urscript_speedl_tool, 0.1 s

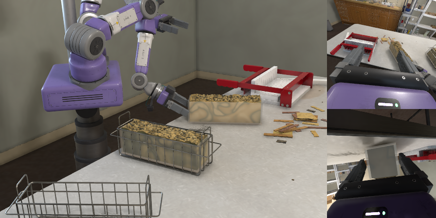R 74 580 1553, 86 50 -14, 16 0 99, 94. L 68 299 1850, 85 25 -46, -49 6 -87, 94. Camera 629, -1 35 94, 100 4 0

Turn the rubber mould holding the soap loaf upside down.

speedl(in_tool([-0.023, -0.001, 0.041, 0.00, 0.00, 0.00]), a=5) # right
rq_move(1) # right
speedl(in_tool([0.000, 0.000, 0.000, 0.00, 0.00, 0.00]), a=5) # left
rq_move(0) # left
